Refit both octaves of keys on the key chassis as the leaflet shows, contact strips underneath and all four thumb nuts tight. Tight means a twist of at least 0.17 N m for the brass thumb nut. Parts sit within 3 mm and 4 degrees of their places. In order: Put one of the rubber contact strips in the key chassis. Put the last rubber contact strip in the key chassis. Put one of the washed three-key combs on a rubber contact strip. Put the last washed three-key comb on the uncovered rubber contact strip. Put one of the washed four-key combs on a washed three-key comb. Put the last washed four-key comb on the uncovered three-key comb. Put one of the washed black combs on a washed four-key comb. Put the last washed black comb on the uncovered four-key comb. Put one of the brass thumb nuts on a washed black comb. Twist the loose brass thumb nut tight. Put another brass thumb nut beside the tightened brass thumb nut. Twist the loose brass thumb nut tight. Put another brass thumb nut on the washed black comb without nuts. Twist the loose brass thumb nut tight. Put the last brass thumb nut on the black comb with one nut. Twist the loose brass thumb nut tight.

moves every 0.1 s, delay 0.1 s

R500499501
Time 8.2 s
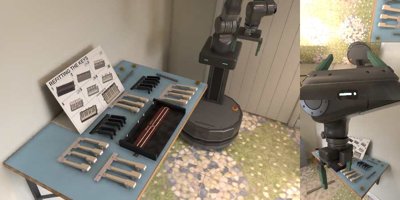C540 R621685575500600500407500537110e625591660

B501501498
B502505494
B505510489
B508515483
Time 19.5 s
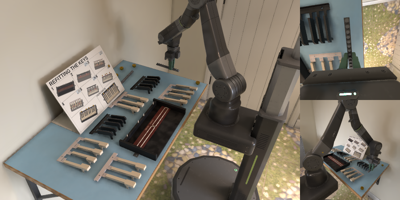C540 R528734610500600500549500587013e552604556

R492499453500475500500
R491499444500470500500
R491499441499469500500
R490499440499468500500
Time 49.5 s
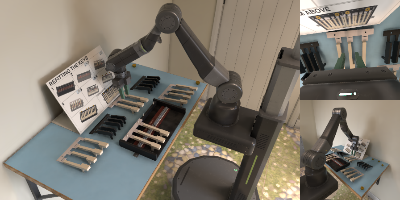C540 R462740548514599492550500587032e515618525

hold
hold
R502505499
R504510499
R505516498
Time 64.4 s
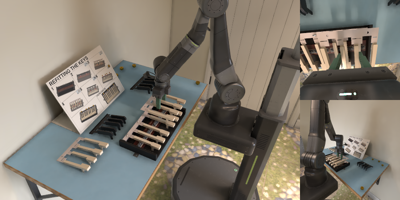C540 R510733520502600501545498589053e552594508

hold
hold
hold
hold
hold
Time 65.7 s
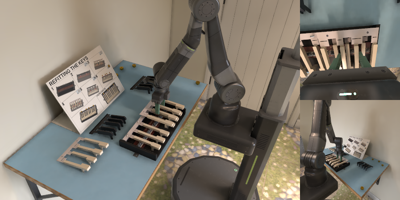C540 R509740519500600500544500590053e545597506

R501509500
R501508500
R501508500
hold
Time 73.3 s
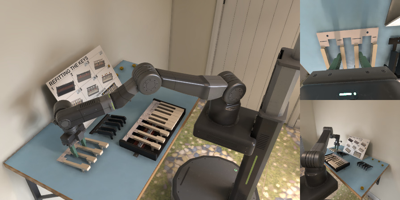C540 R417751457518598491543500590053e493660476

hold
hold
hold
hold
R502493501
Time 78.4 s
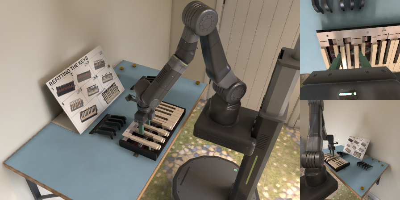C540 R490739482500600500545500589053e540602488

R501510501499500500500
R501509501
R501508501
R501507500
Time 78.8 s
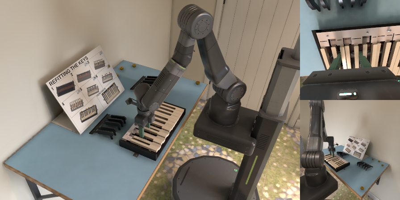C540 R490744482500600500545500589053e536605486

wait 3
R501500501500500500514
R501500501500500500505
hold
hold
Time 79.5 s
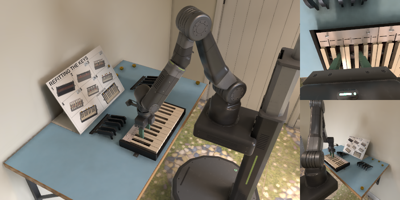C540 R490745482500600500545500589053e535606485

hold
hold
hold
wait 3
R501493500
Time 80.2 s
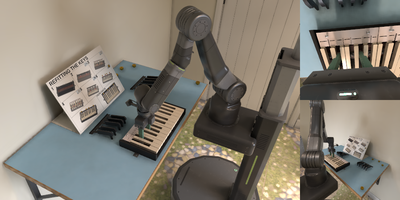C540 R490746482500600500545500589058e534606485

R500486500
R500477501
R496471503
R484472507499500498500
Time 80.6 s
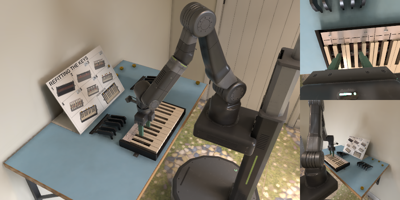C540 R490739482500600500545500589058e539603487

R470478512498499495527
R458487518497499494500
R452494521497500493500
R449498522497500493500
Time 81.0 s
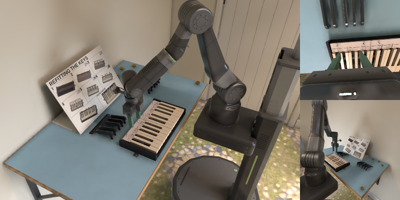C540 R476731488507600496544500590058e536603493

R448499521496499493500
R449501521496499493500
R451503521497499493500
R458509518497500495500
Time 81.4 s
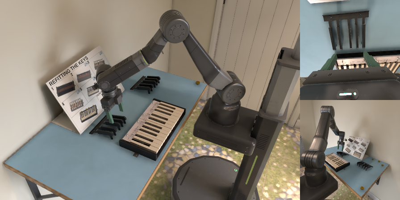C540 R453731497518598491544500590085e519615498

R467514515498500496500
R481516509499500498500
R492515504
R499509501
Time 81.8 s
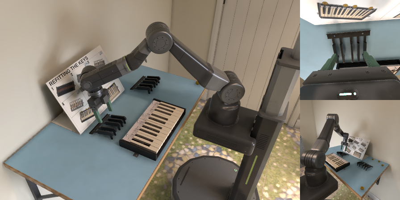C540 R441737502524596489543500590085e505628501

R501503501500500500500
hold
hold
R501499500
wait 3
R502504500
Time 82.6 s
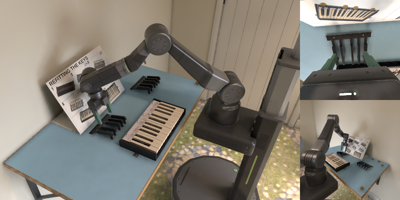C540 R441739502524596489543500590085e504630501

R504510500
R506515499
R506517499
R505516499
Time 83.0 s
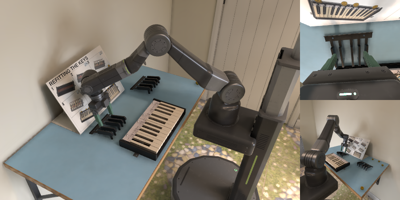C540 R442743502524596489543500590085e503631501

R505512499
R503506499
hold
hold
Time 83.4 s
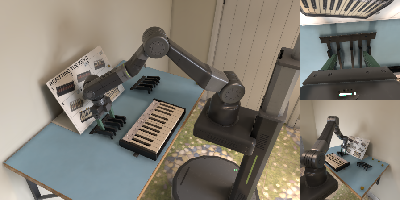C540 R443748501524596489543500590085e501633500

R501499500500500500460
R501499500500500500460
R501499501499500500460
R501499501499500501460
R502499501500500501490
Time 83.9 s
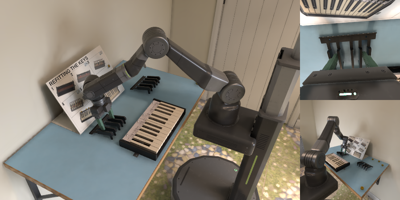C540 R443748501524596488543500590077e501633500

R502499500500500500490
R501499500500500500490
hold
hold
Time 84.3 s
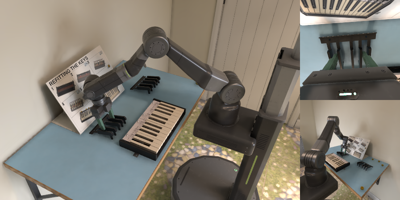C540 R443748501524596489543500590077e502633501

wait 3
R501493500
R501486500
R501475500
R501467501
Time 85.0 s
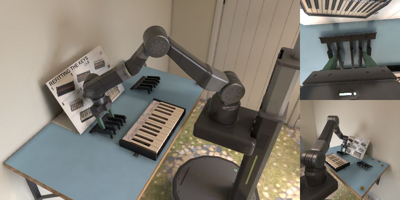C540 R443746501524597489543500590077e503632501

R501463501
R501464501
R501472500
R502482500
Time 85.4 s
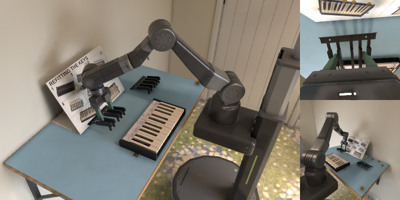C540 R443731501523597489543500590077e508625501

R502491500
hold
hold
hold
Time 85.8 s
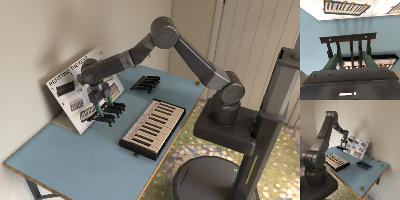C540 R443727501524596489543500590077e510623501

R507499498500500501500
R515499495501500502500
R529499489502500505500
R541499484503500506500
R549498482504501507500
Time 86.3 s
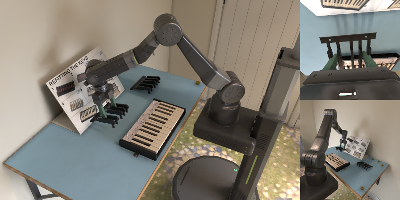C540 R449727499520597490543500590077e515618500

R551499481504501508500
R552500481504500508500
R551501480503500508500
R547504482503500507500
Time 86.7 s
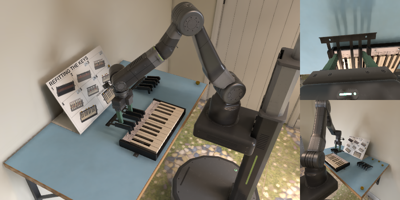C540 R470727490509600496544500590077e532605495

R540508485503500506500
R526511491
R513512496500500501500
R504508499500501501500
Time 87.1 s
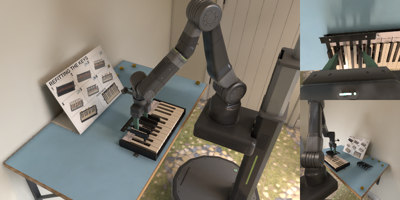C540 R487730484500600500544500590077e544599491

hold
R501499501500500500500
R501499501
hold
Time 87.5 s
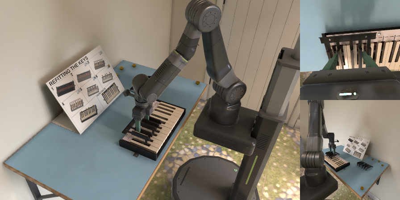C540 R488733484500600500545500589077e543600491

hold
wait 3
R500506501
R500513501
R501515501
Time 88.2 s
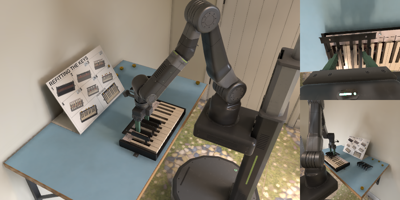C540 R487734484500600500545500589077e542600490

R501513500
R501511500
R501509500
R501508501
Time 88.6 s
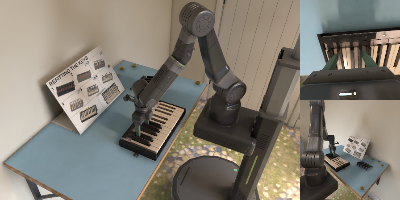C540 R487740483500600500545500589077e538603488

R501507501
R501504500
R501501500
hold
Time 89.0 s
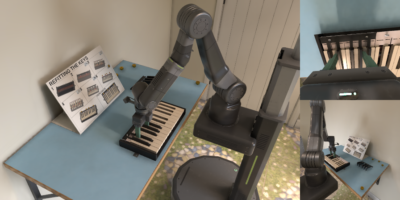C540 R488743484500600500545500589077e535605487

hold
R501499501500500500514
R501499501500500500507
hold
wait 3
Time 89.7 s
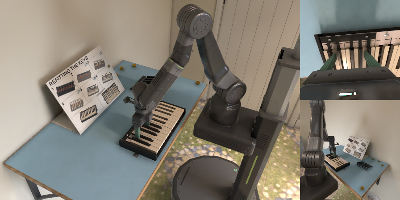C540 R488743484500600500545500589084e535605487

R501500500
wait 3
R501493501
R501486502
R500478507499500500500
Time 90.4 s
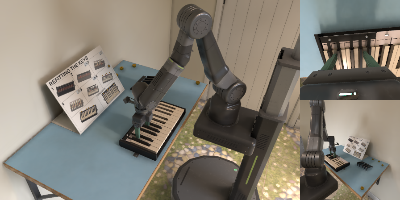C540 R488742484500600500545500589084e536604487

R500474514499500499500
R500477529499500498500
R500485544499500497500
R500493554498501497500
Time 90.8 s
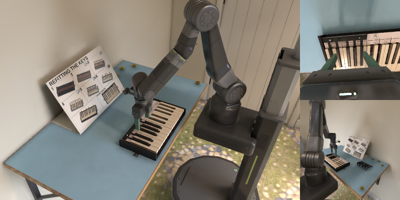C540 R487732490501600499545500589084e542600494

R500497558498501497500
R500499560499500496500
R500500559499500496500
R500500559499500496500
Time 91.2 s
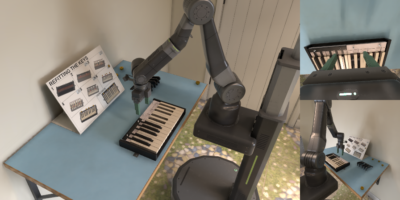C540 R487730514506600496545501589084e540599506

R500499560499500497500
R500500560499501497500
R501500559498501496500
R500500559498500496500
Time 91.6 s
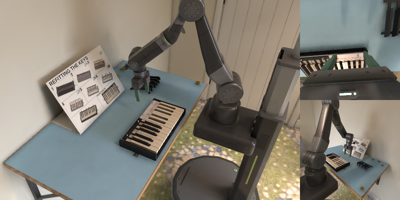C540 R487730539511599493546501589084e535602519

R500500559499500496500
R500500559499500496500
R500500559499500496500
R500500559499500497500
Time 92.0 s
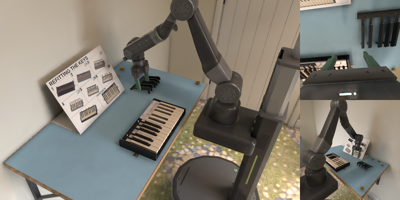C540 R486730564517598490546501589084e530607533

R500502557499500497500
R501508550499500497500
R501515540500501497500
R501517523
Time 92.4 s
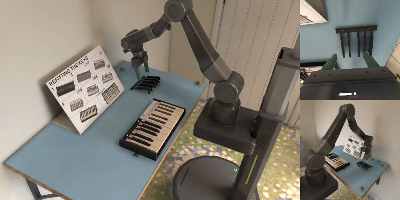C540 R486732588522597487546501589084e526616547

R500516509500500500500
R500509502
hold
R501500499
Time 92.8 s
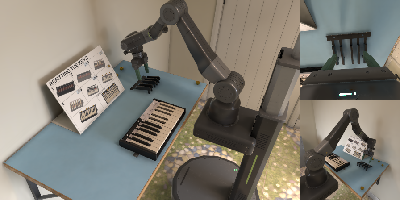C540 R486738595523596487547501588084e522621553

hold
hold
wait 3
R500499498
hold
